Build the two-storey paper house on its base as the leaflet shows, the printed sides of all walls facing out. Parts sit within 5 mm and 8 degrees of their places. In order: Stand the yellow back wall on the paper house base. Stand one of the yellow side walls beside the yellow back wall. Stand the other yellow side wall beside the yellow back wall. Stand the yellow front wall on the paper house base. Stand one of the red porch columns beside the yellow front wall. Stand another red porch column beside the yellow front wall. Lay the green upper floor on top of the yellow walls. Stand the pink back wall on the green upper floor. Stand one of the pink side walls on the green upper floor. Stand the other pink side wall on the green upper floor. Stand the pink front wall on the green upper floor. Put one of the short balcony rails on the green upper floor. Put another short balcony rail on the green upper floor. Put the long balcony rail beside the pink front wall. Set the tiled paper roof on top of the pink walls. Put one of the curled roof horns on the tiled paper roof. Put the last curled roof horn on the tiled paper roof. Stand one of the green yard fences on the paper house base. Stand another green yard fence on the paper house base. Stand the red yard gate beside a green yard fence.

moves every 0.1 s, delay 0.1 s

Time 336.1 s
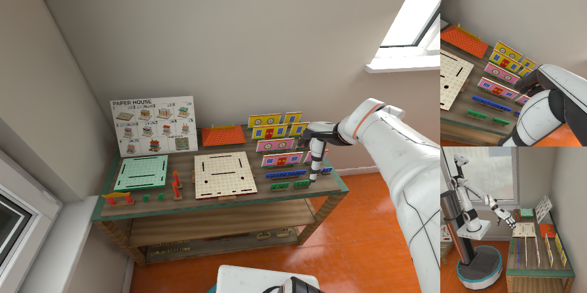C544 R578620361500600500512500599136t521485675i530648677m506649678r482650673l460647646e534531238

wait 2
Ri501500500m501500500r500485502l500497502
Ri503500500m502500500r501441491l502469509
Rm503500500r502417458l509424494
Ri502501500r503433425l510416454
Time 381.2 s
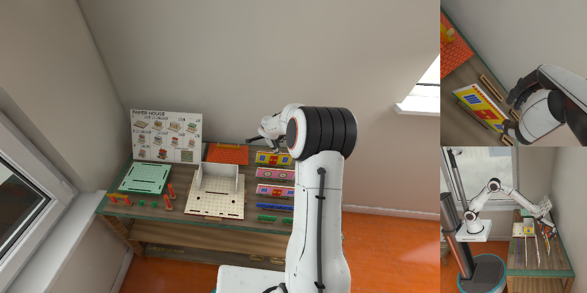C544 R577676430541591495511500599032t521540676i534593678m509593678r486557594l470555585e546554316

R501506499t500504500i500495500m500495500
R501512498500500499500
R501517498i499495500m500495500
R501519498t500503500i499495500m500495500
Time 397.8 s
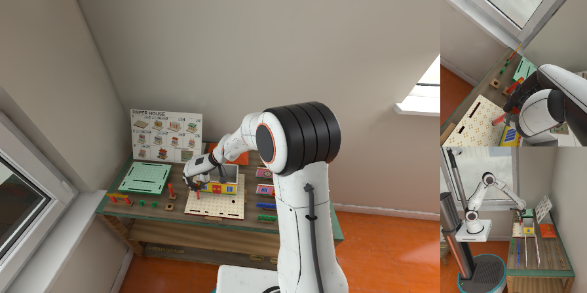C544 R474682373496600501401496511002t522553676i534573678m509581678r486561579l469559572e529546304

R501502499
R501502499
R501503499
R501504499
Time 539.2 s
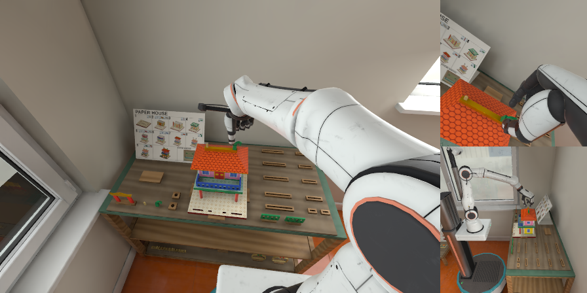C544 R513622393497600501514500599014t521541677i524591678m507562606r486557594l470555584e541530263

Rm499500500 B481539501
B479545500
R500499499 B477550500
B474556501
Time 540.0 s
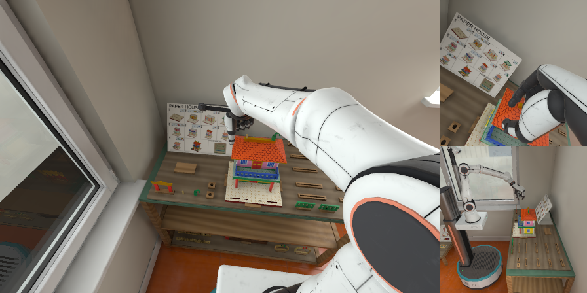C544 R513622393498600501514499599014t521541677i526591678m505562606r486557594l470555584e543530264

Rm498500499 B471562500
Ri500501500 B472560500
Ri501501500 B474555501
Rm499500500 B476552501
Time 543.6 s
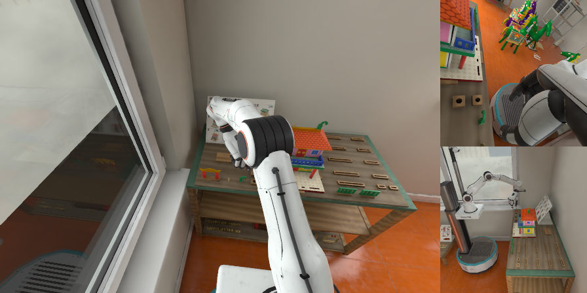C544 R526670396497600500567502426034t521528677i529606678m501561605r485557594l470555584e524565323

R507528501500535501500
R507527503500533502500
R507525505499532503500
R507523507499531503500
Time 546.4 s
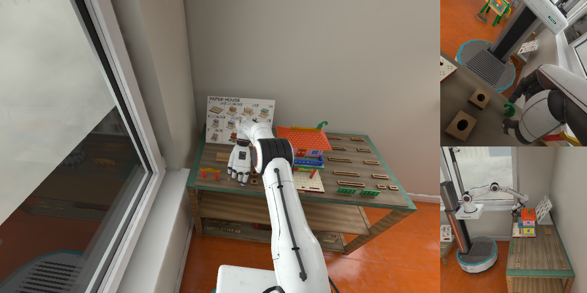C544 R529704401493600502487501401016t522543675i529599677m501561602r485558591l469556582e538595340

Rt500501501i499502501
Rt500503500
Rt500504500l501500500
Rt500504500m499501501
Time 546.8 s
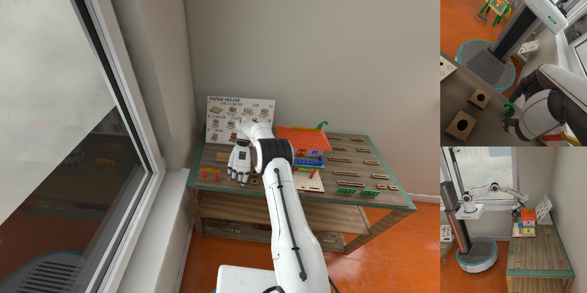C544 R529704401493600502487501401016t522545677i529603679m501561604r485557594l469555585e538595340

hold
Rt500503500
Rt500503500i499503499
Rt500503500m500501501
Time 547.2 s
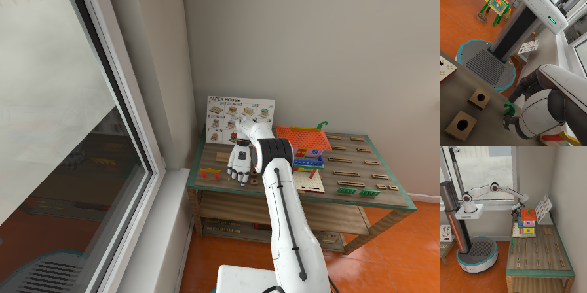C544 R529704401493600502487501401012t522549677i529603679m501561604r485558594l470555585e538595340

Rt500503500i499504500
Rt499503500i498505500
Rt499503500r499499499
Rt500503500i499503500
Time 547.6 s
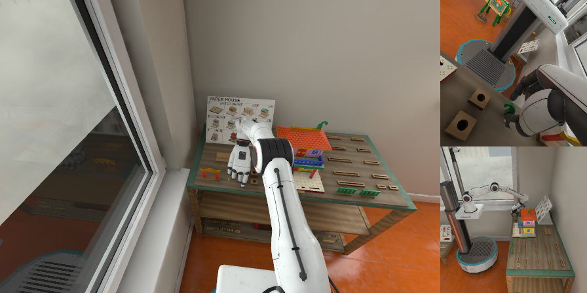C544 R529704401493600502487501401012t522552677i528610678m501562605r485558594l470555585e538595340

Rt500499500
Rt500502499i499497500m500500499r500500499l501500499
Rt501506497i500492499m500500496r500500496l501500496
Rt501510497i500490499m500499495r500500496
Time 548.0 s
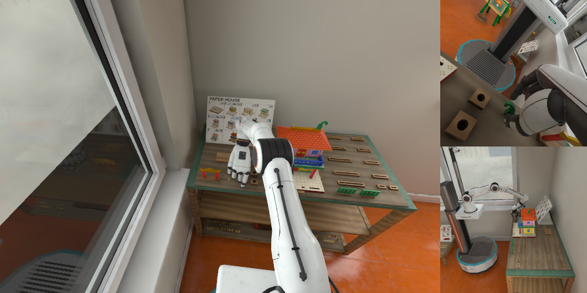C544 R529704401493600502487501401011t522553676i528611678m501562604r484557593l470555584e538595340

Rm500499495r500500496l502501496
Ri499496500m500499495r500501496l502501496
Rt501509498i498497500m500500495r500501496l501501497
Ri498497500m500500495r500501496l500501497
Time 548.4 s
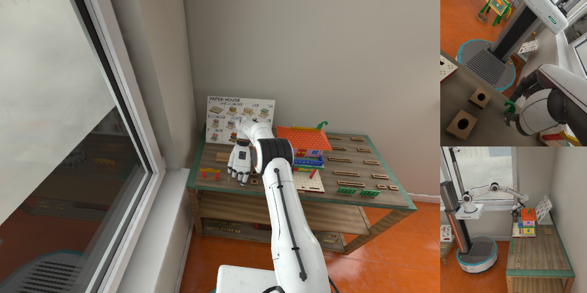C544 R529704401493600502487501401004t522556676i527602677m502561597r485557588l470557578e538595340

Rt501510497i498497499m500500495r500501496l500501497
Rt501511497i498497500m500500496r500501496l500501497
Ri498497500m500501497r500501496l501501497
Rr500501497l500501497
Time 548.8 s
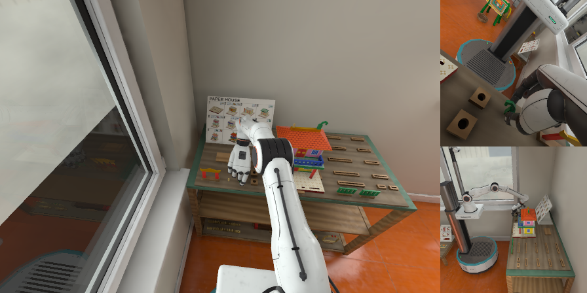C544 R529704401493600502487501401001t522557676i524598677m502561592r485558583l469558575e538595340

Rm500502498r500502498
Rt501511497
Ri499500500m500502499r500502499
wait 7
Rr501501499
Rl500501500
hold
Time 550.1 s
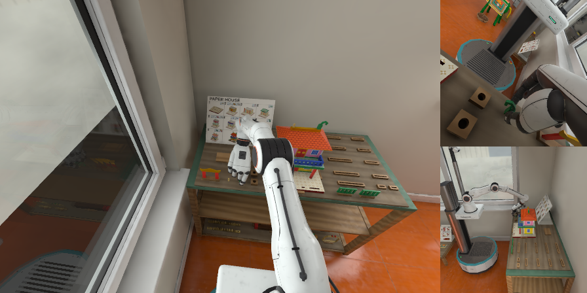C544 R529704401493600502487501401002t522557677i523597677m502564589r486562579l468560572e538595340

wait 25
R501499499500500500500
hold
Rt501513496i500496499l501500500
R500499497
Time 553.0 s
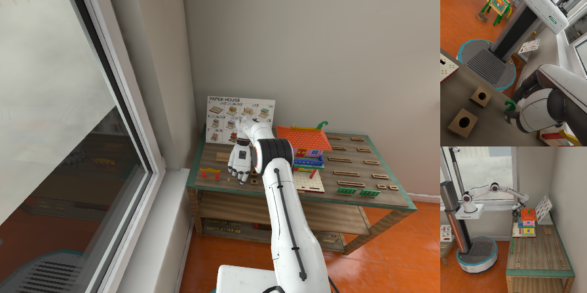C544 R529704402493600503487502401000t522559676i523597677m502564589r486562579l468560572e538595340

Rt501511497m499500500l500499501
Rt500501499i499501501m499499502r500499502l500499502
Rt500483500i499506501m499498509r500497508l501498507
Rt501478500i498508501m499498513r501495510l502496508
Rt500473500i499506500m499499512r501498510l501497508
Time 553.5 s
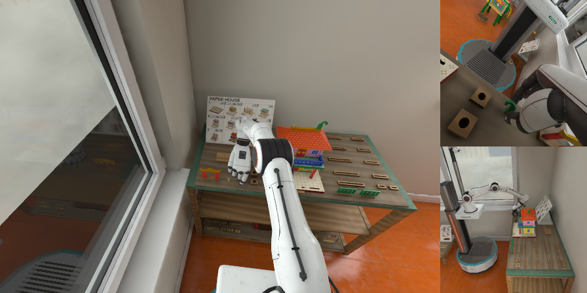C544 R529704401493600502487501401004t521555676i523599677m502563592r485560582l468558575e538595340

Ri499501500r501499506l501499505
Rm499500503r500500503
Ri498497500m499500503r500500502l501500502
Rm500500502
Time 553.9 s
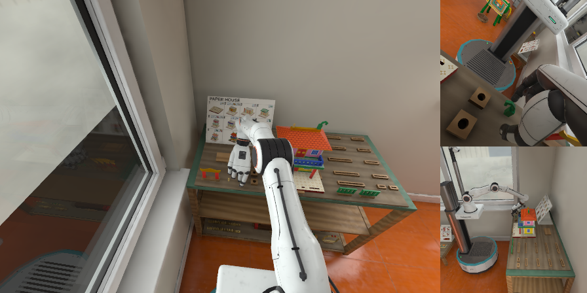C544 R529704401493600502487501401034t521529676i523608678m502560602r486557592l469556583e538595340

Rm500501503r500500501
hold
Rm500501502
Rr499500500
R501498499
R500491498
R500482497
R500477497
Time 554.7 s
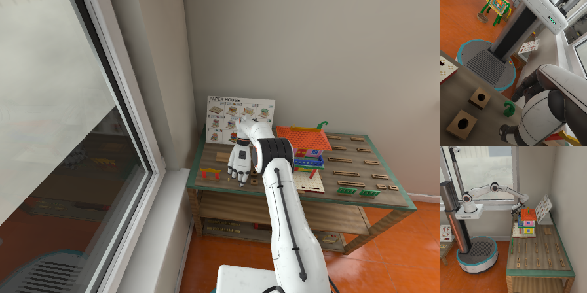C544 R529703401493600502487501401034t522528676i523608678m502559602r485557594l469555584e538594339

R501477498
R501479499m500502502
R500482499
R500489499r501500500
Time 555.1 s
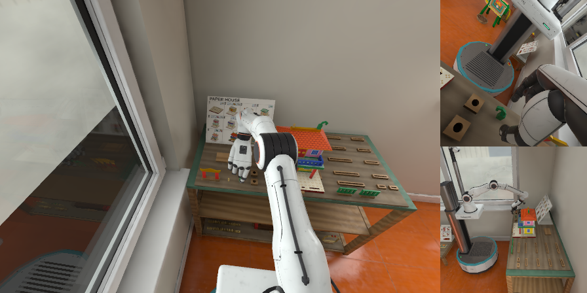C544 R529693401493600503487502401034t522528676i523608678m502559602r485557594l469555584e538587337

Rm500501502
Rm500502502
Rm500501502
R501500498t500502500i499498500m501503503
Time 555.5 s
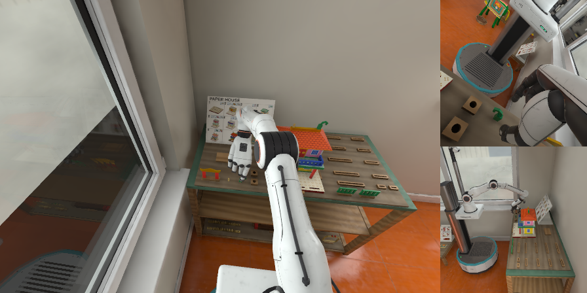C544 R529690401493600502487501401034t522528676i523608678m502559602r486557594l469555584e538587337

R501506497503501499500t500508500i499492500
R500512496505501499500t500510500i499489500
R500516496t500503501
R501519498t500502500i499487499
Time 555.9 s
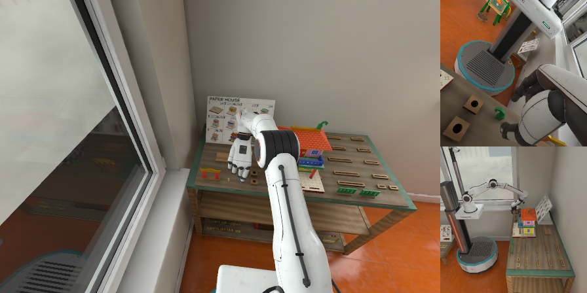C544 R529693400494600506486505401028t522535676i523609679m502560602r486557594l470555584e537584336

R501519499t500502500i499487499
R500517499t500502499i499496499
R500512499501500500500t500505499i499492499m500503500r500501497l501501498
R501508499t500501500i499494499m500503504r500501500l501500500
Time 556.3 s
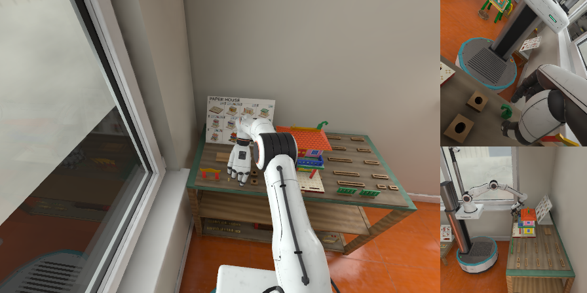C544 R529702400494600506486505401024t522538676i523606678m502559602r486557594l470555584e537588338

R501503499i499489500r500500501
Ri498489500
Ri498488500
Rt500503500i499494499m500503503r500500499
